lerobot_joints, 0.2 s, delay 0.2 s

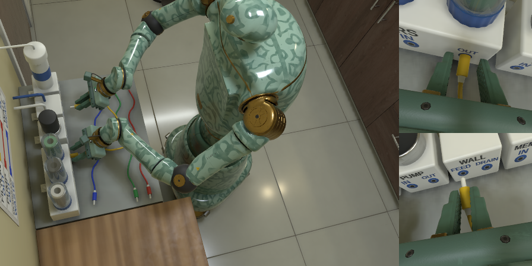R joints 43 22 -59 99 26 -88 -91, 573 -103 74, 75 -1 -67, -2 -100 -2, 14. L joints 55 16 -73 79 28 -75 -88, 619 70 39, 73 -1 -68, 0 -100 2, 33. Torso joints 341. Base. Camera 565 699 1511, -25 -37 -89, -95 27 15
{"right_j1.pos": 42.8, "right_j2.pos": 22.2, "right_j3.pos": -58.7, "right_j4.pos": 98.9, "right_j5.pos": 26.2, "right_j6.pos": -88.1, "right_j7.pos": -91.3, "right_grip.pos": 12, "left_j1.pos": 55.0, "left_j2.pos": 16.3, "left_j3.pos": -72.8, "left_j4.pos": 79.2, "left_j5.pos": 27.9, "left_j6.pos": -75.1, "left_j7.pos": -87.8, "left_grip.pos": 30, "t1.pos": 340.8, "forward.pos": 0.0, "left.pos": 0.0, "turn_left.pos": 0.0}

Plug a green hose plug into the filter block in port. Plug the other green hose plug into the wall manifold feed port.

{"right_j1.pos": 42.8, "right_j2.pos": 22.2, "right_j3.pos": -58.7, "right_j4.pos": 99.0, "right_j5.pos": 26.3, "right_j6.pos": -88.2, "right_j7.pos": -91.3, "right_grip.pos": 0, "left_j1.pos": 55.2, "left_j2.pos": 19.0, "left_j3.pos": -71.5, "left_j4.pos": 87.2, "left_j5.pos": 31.3, "left_j6.pos": -83.1, "left_j7.pos": -84.6, "left_grip.pos": 30, "t1.pos": 340.5, "forward.pos": 0.0, "left.pos": 0.0, "turn_left.pos": 0.0}
